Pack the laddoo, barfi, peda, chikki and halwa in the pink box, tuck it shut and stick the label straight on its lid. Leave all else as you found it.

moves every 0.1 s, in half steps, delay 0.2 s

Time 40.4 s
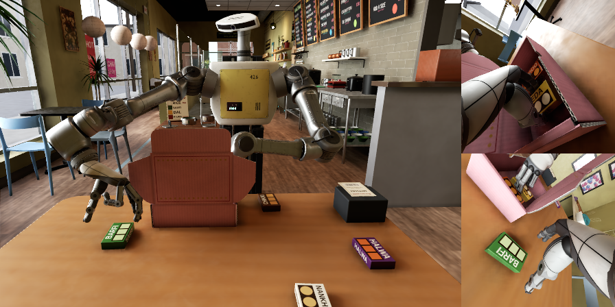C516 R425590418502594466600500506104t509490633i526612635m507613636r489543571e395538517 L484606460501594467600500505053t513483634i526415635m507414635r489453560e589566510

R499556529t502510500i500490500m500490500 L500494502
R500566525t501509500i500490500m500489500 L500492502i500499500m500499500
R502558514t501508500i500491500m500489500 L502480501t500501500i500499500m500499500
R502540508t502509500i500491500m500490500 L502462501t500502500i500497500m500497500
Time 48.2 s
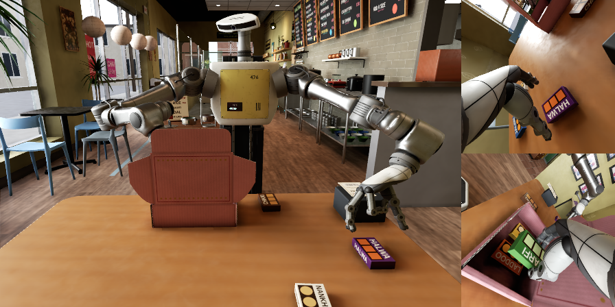C516 R463584456500594466600500502053t513515634i525584635m507584635r489546560e381542536 L589590407501594466600500503104t509510633i526387635m507388636r489456571e624536508

R500564500t499515498
R499560502t499515498
R501548504t499515498
R500528502t499515498
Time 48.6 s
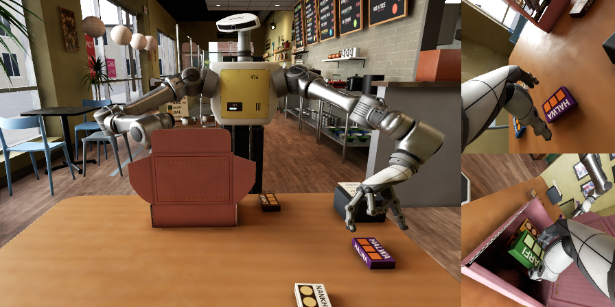C516 R463596456501594467600500503053t513515634i525584635m507584635r489546560e383548537 L588590407501594466600500503104t509510633i526387635m507388636r489456571e624536508

R500510502t499515498
Rt499515498
Rt499515498
Rt499515498
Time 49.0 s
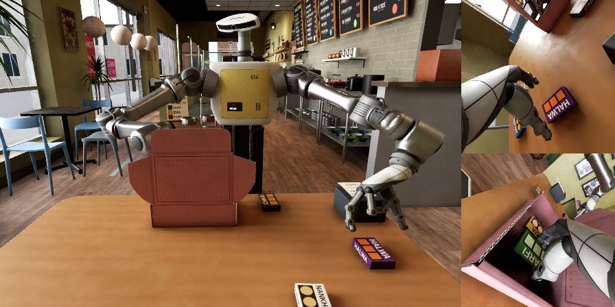C516 R463600456501594466600500503053t513515634i525584635m507584635r489546560e383550538 L589590407501594466600500503104t509510633i526387635m507388636r489456571e624536508

Rt499508499i500497499m500496499
R500498502t500501500i500500501m500499500
R500496502t500499500i500501500m500501500
hold
R500488502t500499500i500501500m500501500
R500474502i500501500m500501500
R512456507t499496500i500505500m500505500r500500501
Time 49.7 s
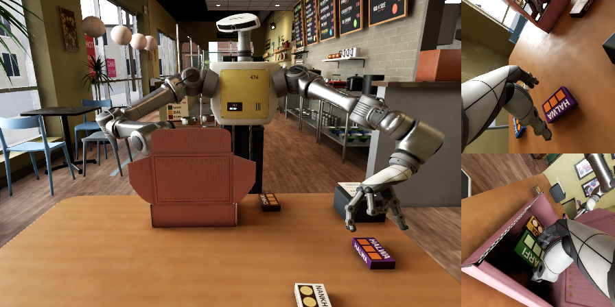C516 R463600456501594466600500503057t512512634i525586635m507585635r489546560e383550538 L588590407501594466600500503104t509510633i526387635m507388636r489456571e624536508

R533444514t499493500i500508500m500509500r500498505
R556446525500498502500t499491500i500511500m500511500r500497507
R579456535t499491500i500511500m500511500r500498507
R592466538500496500500t498490500i500511500m500511500r500499506
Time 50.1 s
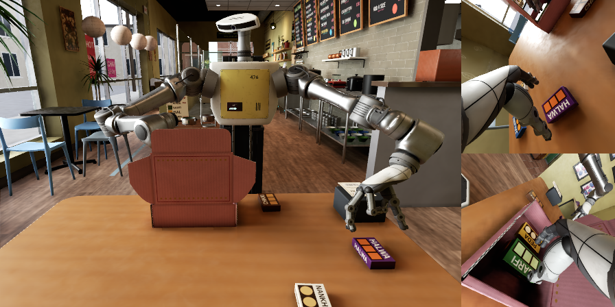C516 R469590459501594466600501503072t511506634i525594636m507594635r489544565e384547535 L588590407501594466600500503104t509510633i526387635m507388636r489456571e624536508

R598472537t498490500i500510500m500511500
R602480534500496498500t499490499i500507500m500511500
R603490531500496498500i500507499r500500501
R603498529500496500500
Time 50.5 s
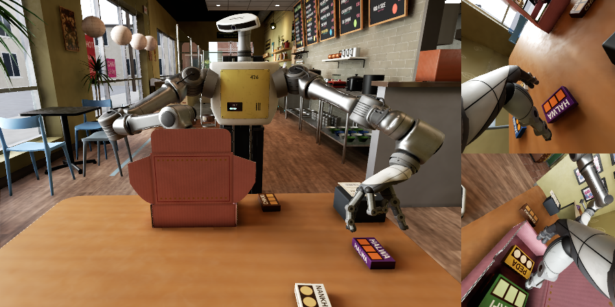C516 R489584466501594466600501505100t509492634i526608636m507609635r489543571e392551527 L589590407501594466600500503104t509510633i526387635m507388636r489456571e624536508

R603502529500496500500
R603504531
R601506532500498498500
R599508532
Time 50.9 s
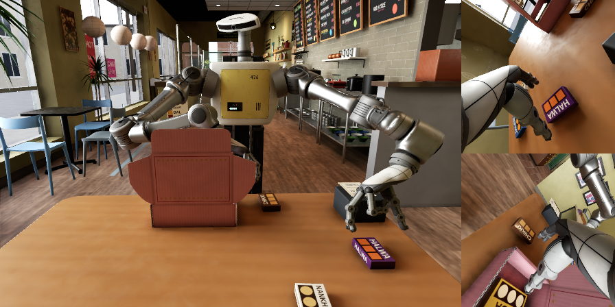C516 R511584472502594466600501507104t509490633i526613635m507612635r489543571e408558517 L589590407501594466600500503104t509510633i526387635m507388636r489456571e624536508

R594510530
R577514526
R548516519
R523516511
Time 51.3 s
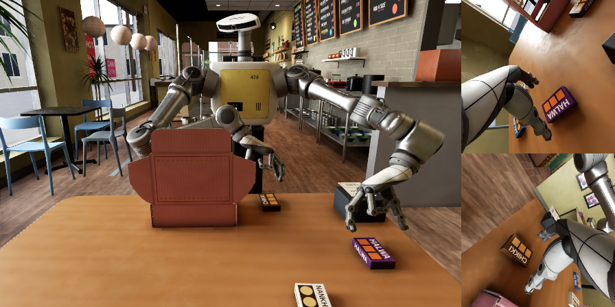C516 R530587477502594467600501508104t509490633i526613635m507612635r489543571e424564512 L589590407501594466600500503104t509510633i526387635m507388636r489456571e624536508

R507512504
R499508502
hold
hold
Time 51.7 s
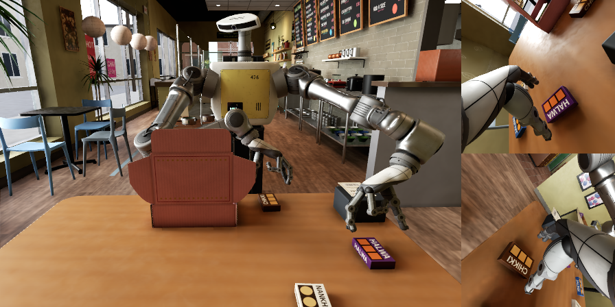C516 R534590478502594466600500508104t509490633i526613635m507612635r489543571e427566513 L589590407501594466600500503104t509510633i526387635m507388636r489456571e624536508

hold
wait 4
R498518500t501505501i500494501m500497500
R498542500t501509501i500491501m500493500
R498560500t502511500i500489500m500490500
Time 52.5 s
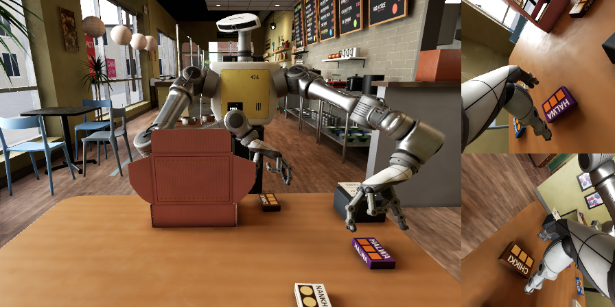C516 R533590478503594466600500508104t509490633i526612635m507612635r489543571e427567513 L589590407501594466600500503104t509510633i526387635m507388636r489456571e624536508

R498564500t502510500i500490500m500489500
R499554502t502510500i500490500m500490500
R499538502t502510500i500490500m500490500
R499520502t502510500i500490500m500490500
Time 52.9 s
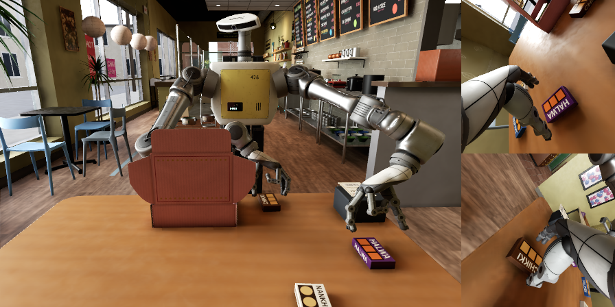C516 R533603478502594467600500508079t511503634i525598636m507600635r489543571e426572518 L589590407501594466600500503104t509510633i526387635m507388636r489456571e624536508

R499506502t502510500i500490500m500489500
Rt501509500i500490500m500489500
Rt500501500i501500500m500501500
Rt500505499i500500499m500500499r500500498
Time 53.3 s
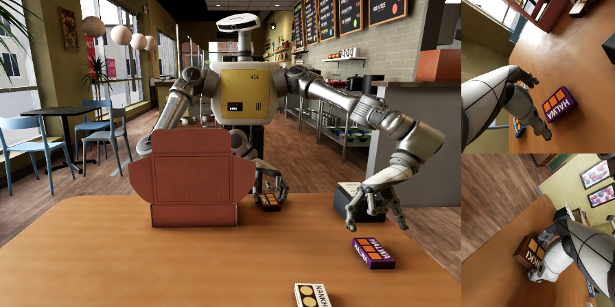C516 R533606478503594466600500508056t513515634i525588636m507587635r489543571e426574519 L589590407501594466600500503104t509510633i526387635m507388636r489456571e624536508

Rt500512499i500497500m500498499r500500497
Rt500512499m500495499r500500497
Rt500513499i500491500m500491499r500500497
Rt500513498i500490499r500500497
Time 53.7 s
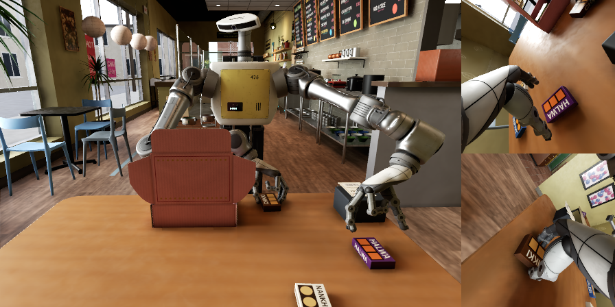C516 R533606478503594466600500508054t513517634i525588635m507588635r489543569e426574519 L589590407501594466600500503104t509510633i526387635m507388636r489456571e623536508

Rt500513498r500500497
R496498501t500514498r500501497
R496480501t500514498r500501497
R491458498t500514498r500501497
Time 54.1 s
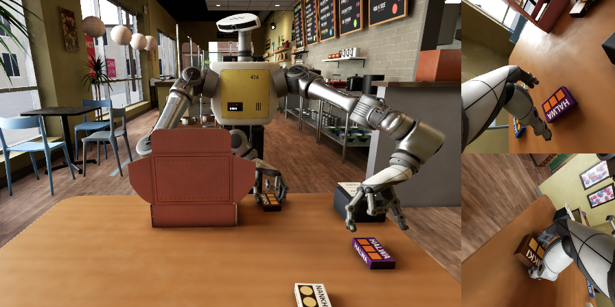C516 R533606478503594466600500508053t513517634i525586635m507586635r489543565e426574519 L589590407500594466600500503104t509510633i526387635m507388636r489456571e623536508

R474436488t500514498i499492499e485468481
R451424477500502502500t500514498r500501498 L499496504
R436420469500504500500t500514498
R427426465500504500500t500514498r500502499
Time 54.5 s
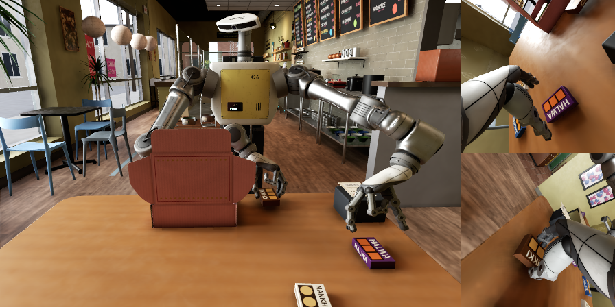C516 R530597476503594466600500508053t513517634i526586635m507586635r489545562e422568516 L589590407500594466600500503104t509510633i526387635m507388636r489456571e624535508

R414442464500504500500t500514498
R405460469500504500500t500515498
R399474468500504500500t500515498
R399480468500504500500t500515498
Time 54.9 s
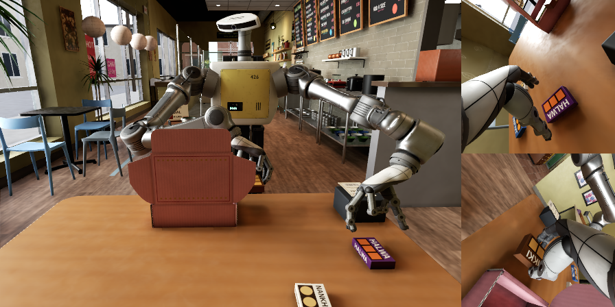C516 R514584469502594466600500505053t513517634i525586635m507586635r489547560e408557516 L589590407500594466600500503104t509510633i526387635m507388636r489456571e624535508

R401486468500504502500t500515498
R408490470500504502500t500515498
R431500479t500515498
R458508488500502500500t500515498
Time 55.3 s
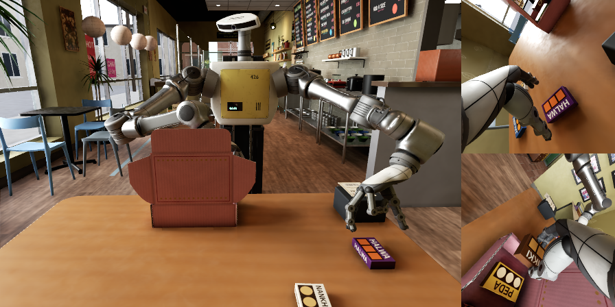C516 R493580462501594466600500503053t513517634i525586635m507586635r489547560e394548523 L589590407501594466600500503104t509510633i526387635m507388636r489456571e624535508

R481510497t500515498
R494508500t500515498
R500504502t500515498
Rt500515498
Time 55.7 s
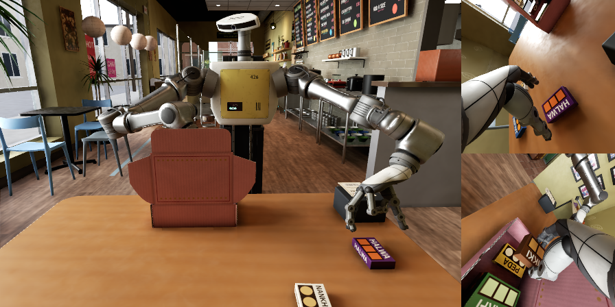C516 R485582460501594466600500501053t513517634i525586635m507586635r489547560e391547526 L589590407501594466600500503104t509510633i526387635m507388636r489456571e624535508

R500498502t500515498
Rt500515498
R500502502t500515498
R501522504t500515498
R501544504498498500500t500515498
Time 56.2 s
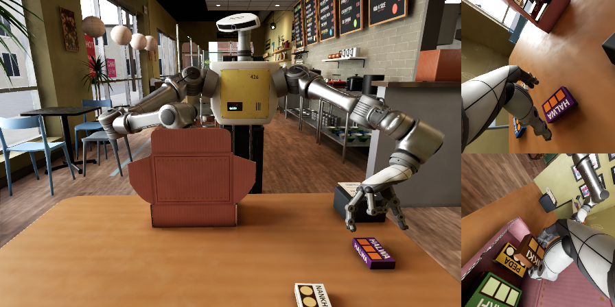C516 R485583459500594466600500501053t513517634i525586635m507586635r489547560e391548526 L589590407501594466600500503104t509510633i526387635m507388636r489456571e624535508

R501562504t500515498
R501566504t500515498
R499556502t500515498
R500538502500500500500t500515498
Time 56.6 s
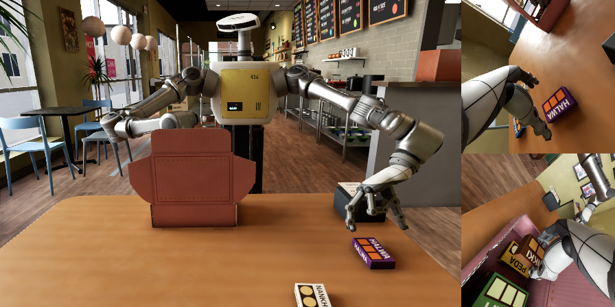C516 R485593460500594466600500502053t513517634i525586635m507586635r489547560e392554529 L589590407501594466600500503104t509510633i526387635m507388636r489456571e624535508

R501518504t500515498
R500504502t500515498
Rt500515498
Rt500515498
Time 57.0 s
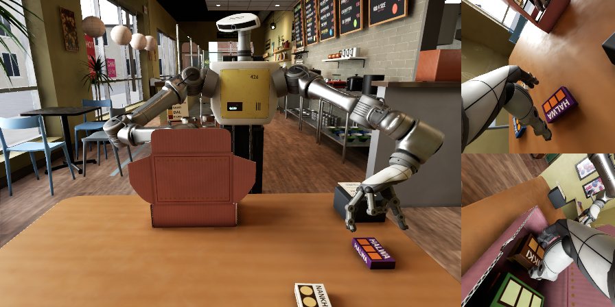C516 R485600460500594466600500502053t513517634i525586635m507586635r489547560e393556530 L589590407501594466600500503104t509510633i526387635m507388636r489456571e624535508

Rt500515498
Rt500515498
Rt500515498
R500498502t500515498
Rt500515498
Rt500515498
Rt500515498
Rt500515498
Rt500507499i500496500m500496499 L499508502t501494501i500507501m500503500
Rt500501500i500499500m500499500 L499530502t501491501i500510501m500507500
R500496502t500499500i500501500m500501500 L499552502t502489501i500511501m500509500
L499564504t502490500i500510500m500510500
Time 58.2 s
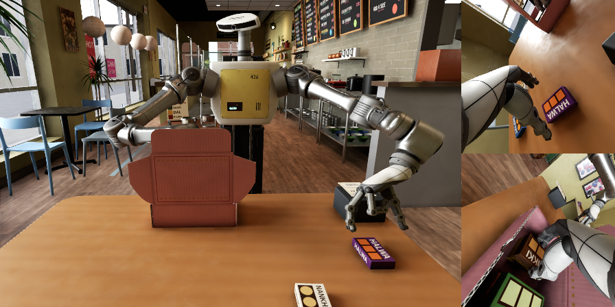C516 R485600460500594466600500502054t513516634i526586635m507586635r489547560e393556530 L588591407501594466600500502100t509507634i526392635m507389636r489456571e623537507

R500486502t500500499i500501500m500501500 L499560504t502490500i500510500m500510500
R500470502t500499500i500501500m500501500 L499546504t502491500i500510500m500511500
R488448509500498500500t499495500i500505500m500505500 L499526502t502490500i500510500m500511500
R466432521500496500500t499492500i500508500m500508500r500498505 L499510504t502490500i500511500m500511500
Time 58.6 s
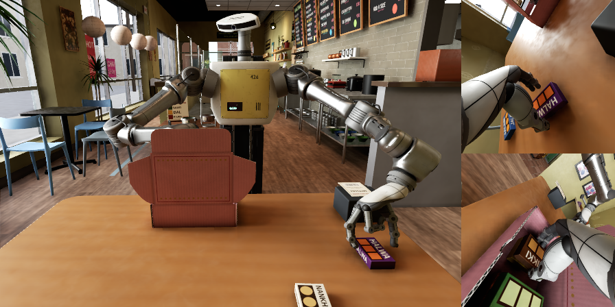C516 R485598460500594466600500502057t513514634i526588635m507588635r489547560e393555529 L588604407500594466600501502073t511493634i526406636m507403636r489456571e618542507

R444424533498492500500t498490500i500510500m499510500r500497507e449446526 Lt502491500i500505500m500511500
R428428541498490499500t498490500i500510500m499510500r500497507 Lt500502500i500501500m500505500
R415434547498488499500t498490500i500511500m500510500r500499506 Lt500498499i500502499m500501499
R411438548500486500500t498490500i500508501m500511500 Lt500492499i500505499m500502499r500500498
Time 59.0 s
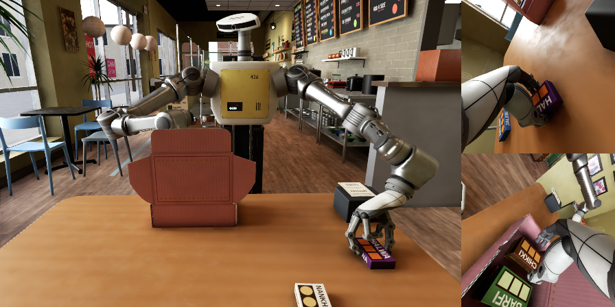C516 R477584464502594465600501506076t511505634i526597636m507597636r489544566e383544535 L588606407500594466600501503055t513485634i526414636m507414636r489456571e618543507

R409438546500486500500t498490499i500509499m500510500 Lt501485498i500507499m500504498r500500497
R408440544500488500500r500500501 Lt501485499m500506499r500500497
R409442546500490500500i500503499 Lt501485499i499508500m500508499r500500497
R412442550500494500500 Lt501486499i499509500r500500497
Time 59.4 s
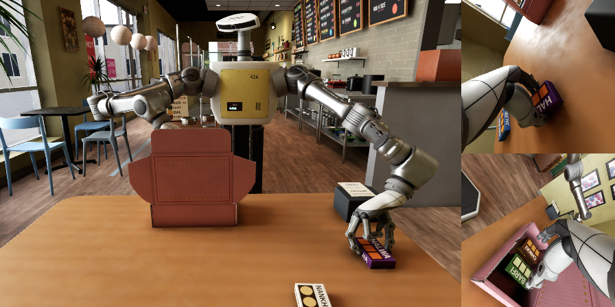C516 R459572474506593463599500515102t509492633i526609636m507611636r489544571e369526550 L588606407500594466600501503053t513484634i526415635m507414635r489456568e618543507

R421442562 Lt501486498i499509499r500500497
R435442577 Lt501485498r500499497
R454448578502498501500 Lt501485498r500499497
R473460571 Lt501485498r500499497
